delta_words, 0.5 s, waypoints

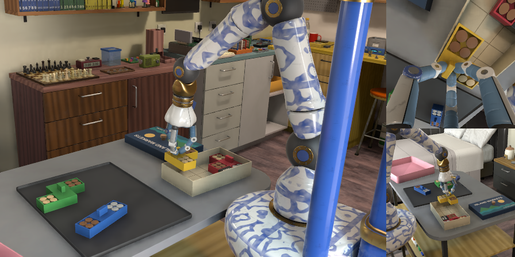R -25 507 1220, -8 99 10, 64 13 -76, 10, tips 0 -15 145, 10 8 145, -10 8 144. Base. Camera 1468, 2 34 94, 100 -5 0

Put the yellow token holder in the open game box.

R down 15 away 1 tipnear 1 close 10t500513494i486489490m514490490 B500500500
